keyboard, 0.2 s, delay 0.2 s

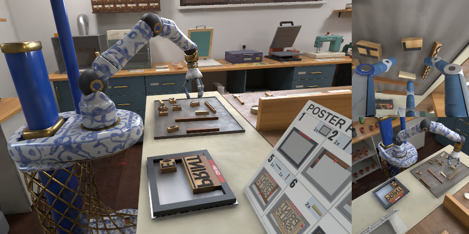R 98 369 1184, 9 97 -23, 97 -14 -20, 69, tips 0 -43 147, 36 21 147, -37 21 147. Base. Camera 452, -2 39 92, 100 4 0

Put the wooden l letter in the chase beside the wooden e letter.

> f1 w1
